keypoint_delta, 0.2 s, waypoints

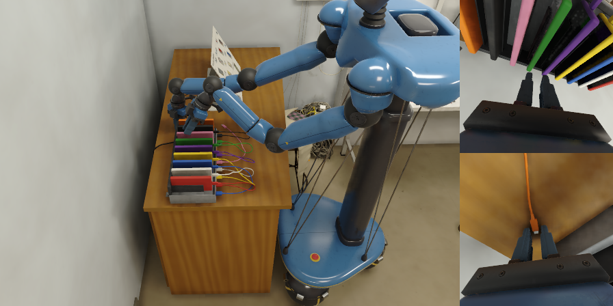R -257 1147 1418, -4 100 -5, 83 1 -56, 20. L -187 984 1201, -50 86 -11, 24 1 -97, 18. Base. Camera 1915, -1 68 73, 100 1 0

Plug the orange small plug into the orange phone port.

R499506501518499487485499509 L499500500502500500502500500 B501500500
